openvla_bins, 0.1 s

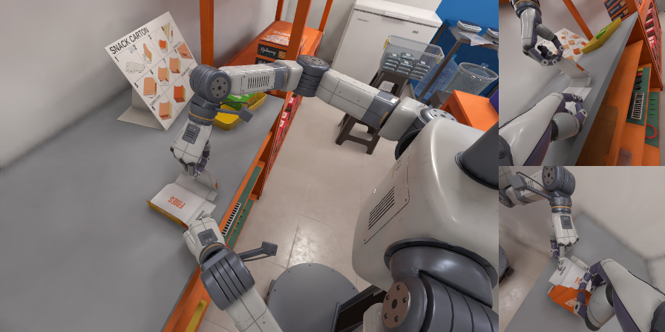R -130 12 624, -4 58 81, -48 70 -52, 0, tips 18 37 106, 21 49 107, 6 45 66, -10 40 58, -21 40 53. L -108 192 615, -22 48 85, 39 84 -37, 0, tips 33 -78 95, 29 -111 122, 5 -40 64, -10 -37 59, -22 -38 55. Base. Camera 579, 11 -68 -72

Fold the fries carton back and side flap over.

125 130 122 134 131 127 0 128 128 128 128 128 128 128 128 127 128 128 128 128 128 128 128 128 128 128 128 128 0 128 128 128 128 128 128 128 128 128 128 128 128 128 128 128 128 128 128
